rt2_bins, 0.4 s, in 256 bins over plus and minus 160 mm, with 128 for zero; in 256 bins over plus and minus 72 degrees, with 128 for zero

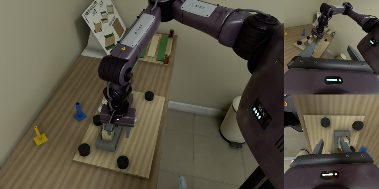R 437 -240 141, 0 0 -100, 96 -27 0, 55. L 396 69 369, -18 -97 -16, -89 9 44, 110. Camera 473 238 805, -16 -70 -70, -99 16 7

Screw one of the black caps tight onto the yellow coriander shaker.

0 121 166 78 128 128 160 128 128 128 128 128 128 128 0
